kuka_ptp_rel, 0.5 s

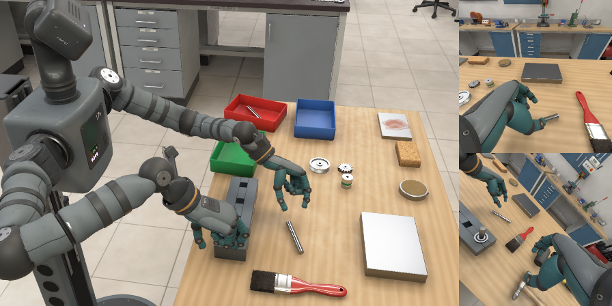R joints 109 69 -95 116 -99 68 -144, 456 -218 197, -1 1 -100, 97 24 -1, 48, tips 15 15 124, 24 78 125, 6 79 125, -10 40 66, -21 39 59. L joints 53 21 -45 86 29 -67 77, 605 27 103, 20 -55 -81, -94 -35 0, 22, tips 15 -21 125, 15 -73 126, 7 -44 74, -10 -40 66, -21 -39 59. Torso joints 724. Camera 589 -852 881, -14 80 -58, 99 16 -1

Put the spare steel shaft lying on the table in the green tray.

R: GRIP(48.7)
L: PTP_REL {A1 0.09, A2 -0.11, A3 -0.03, A4 -0.30, A5 0.02, A6 0.14, A7 -0.09}
L: GRIP(92.9)
L: SET_thumb({thumb_x 0.9, thumb_y 30.5, thumb_z -0.5})
L: SET_index({index_x 8.2, index_y -29.9, index_z 0.0})
L: SET_middle({middle_x -0.4, middle_y -55.6, middle_z 52.8})
